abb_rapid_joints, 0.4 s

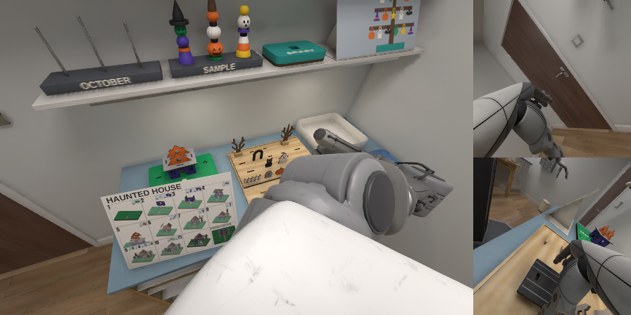R joints -44 48 33 88 104 -78 -98, 111 -656 850, 2 3 -100, 63 77 4, 65, tips 10 -5 134, 16 107 135, 7 47 80, -11 44 71. L joints -10 52 -20 132 -7 -50 57, 520 354 1042, 46 0 -89, -89 1 -46, 104, tips 9 10 133, 25 -112 135, 6 -113 135, -11 -113 131. Torso joints 871. Base. Head -58 47. Camera 93 -69 1570, 36 -58 -73, -85 -53 0
T_ROB_R: MoveAbsJ [-43.6,47.5,32.5,87.7,103.7,-77.6,-97.5], vmax, fine, tool0;
T_ROB_R: g_MoveTo 65.2;
T_ROB_R: Set_thumb [9.6,-4.6,133.8];
T_ROB_R: Set_index [16.0,106.7,135.5];
T_ROB_R: Set_middle [7.0,46.9,80.3];
T_ROB_R: Set_ring [-10.6,43.8,71.1];
T_ROB_L: MoveAbsJ [-10.1,52.0,-19.8,132.2,-7.2,-49.7,57.3], vmax, fine, tool0;
T_ROB_L: g_MoveTo 103.7;
T_ROB_L: Set_thumb [8.8,9.9,133.1];
T_ROB_L: Set_index [24.9,-112.4,134.9];
T_ROB_L: Set_middle [6.5,-112.6,135.3];
T_ROB_L: Set_ring [-11.3,-113.1,131.3];
Set_torso [871.4];
Set_base [0.0,0.0,0.0];
Set_head [-58.1,47.0];

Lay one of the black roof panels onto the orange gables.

T_ROB_R: MoveAbsJ [-42.2,47.0,31.3,85.8,102.8,-77.2,-98.9], vmax, fine, tool0;
T_ROB_R: g_MoveTo 64.8;
T_ROB_R: Set_thumb [8.9,-5.1,134.2];
T_ROB_R: Set_middle [6.2,47.5,80.3];
T_ROB_R: Set_ring [-10.6,44.0,71.1];
Set_base [0.0,0.1,0.0];
